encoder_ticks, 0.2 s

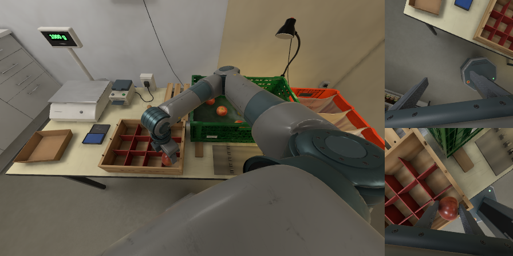R joints 73 24 -92 134 -107 95 5, 379 -56 118, 0 0 -100, -97 -24 0, 61. L joints 96 88 -71 133 108 -108 48, 354 453 349, 0 0 -100, 0 -100 0, 128. Torso joints 705. Base. Head -29 55. Camera 118 -33 680, 51 -28 -82, -48 -88 0
2877,2323,1006,3568,827,3126,2104,61,3140,3048,1243,3562,3276,819,2595,128,705,0,0,2048,1720,2669

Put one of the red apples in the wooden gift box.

2834,2329,968,3544,756,3101,2083,55,3140,3048,1242,3563,3275,820,2595,128,705,0,0,2048,1720,2667
